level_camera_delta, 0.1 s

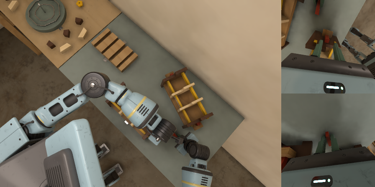R 205 1120 18, -29 91 31, -73 0 -69, 17. L 79 971 40, -5 100 0, -64 -3 -77, 35. Base. Camera 1137, 0 97 23, 100 0 0

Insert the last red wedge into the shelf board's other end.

R500500500500500500483 L500477498487489492502 B500500500
